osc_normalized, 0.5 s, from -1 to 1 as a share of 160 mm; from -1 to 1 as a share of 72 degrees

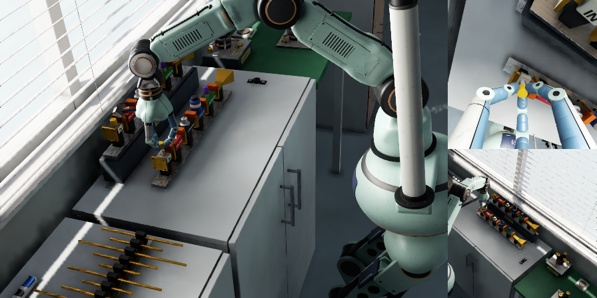R 556 205 115, 0 0 -100, 0 -100 0, 12, tips 0 -14 146, 12 7 146, -13 7 146. Base. Camera -125 1326 1002, 33 -74 -58, -93 -35 -9

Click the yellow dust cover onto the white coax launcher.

[-0.007, -0.008, -0.045, -0.004, -0.002, 0.000, 0.99, 0.000, 0.000, 0.000, 0.000, 0.000, 0.000, 0.000, 0.000, 0.000, 0.000, 0.000, 0.000]
